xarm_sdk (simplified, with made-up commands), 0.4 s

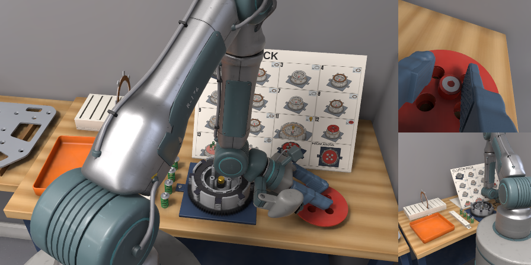R 464 -262 45, 26 -84 -47, -95 -30 1, 34. Camera -203 -259 754, 70 33 -64, 43 -90 0
arm.set_servo_cartesian([464.4, -262.1, 44.7, 178.6, -61.7, -71.4])
arm.set_gripper_position(322)

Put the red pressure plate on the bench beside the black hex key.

arm.set_servo_cartesian([462.6, -262.1, 48.3, 178.6, -61.7, -71.4])
